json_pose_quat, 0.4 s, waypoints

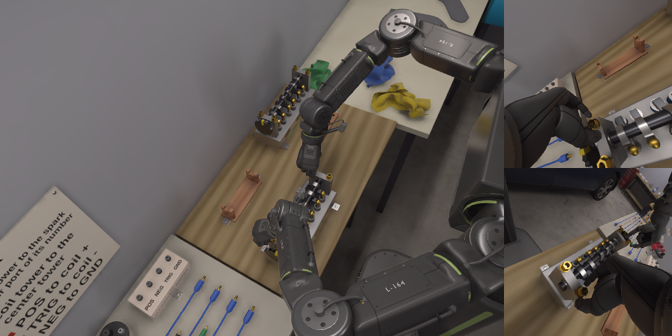R 472 -27 159, 4 -22 -97, -19 96 -23, 14, tips 13 21 105, 13 57 105, 5 37 62, -8 34 55, -18 33 50. L 492 228 158, -21 -4 -98, -97 -15 21, 14, tips 13 -21 105, 13 -58 105, 5 -36 62, -9 -34 55, -18 -32 50. Base. Camera 275 560 1108, 33 -45 -83, -88 -46 -10
{"right": {"position": [0.472, -0.027, 0.159], "rotation": [0.010, -0.095, 0.989, -0.113], "gripper": 0.014, "thumb": [0.013, 0.021, 0.105], "index": [0.013, 0.057, 0.105], "middle": [0.005, 0.037, 0.062], "ring": [-0.008, 0.034, 0.055], "little": [-0.018, 0.033, 0.050]}, "left": {"position": [0.492, 0.228, 0.158], "rotation": [0.083, 0.756, -0.646, -0.069], "gripper": 0.014, "thumb": [0.013, -0.021, 0.105], "index": [0.013, -0.058, 0.105], "middle": [0.005, -0.036, 0.062], "ring": [-0.009, -0.034, 0.055], "little": [-0.018, -0.032, 0.050]}, "base": [0.000, 0.000, 0.000]}

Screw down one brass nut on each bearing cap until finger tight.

{"right": {"position": [0.470, -0.027, 0.158], "rotation": [0.057, -0.550, 0.828, -0.090], "thumb": [0.012, 0.021, 0.104], "little": [-0.018, 0.033, 0.049]}, "left": {"position": [0.491, 0.229, 0.158], "rotation": [0.105, 0.966, -0.235, -0.026], "thumb": [0.014, -0.020, 0.105], "index": [0.013, -0.059, 0.105], "little": [-0.018, -0.033, 0.049]}}
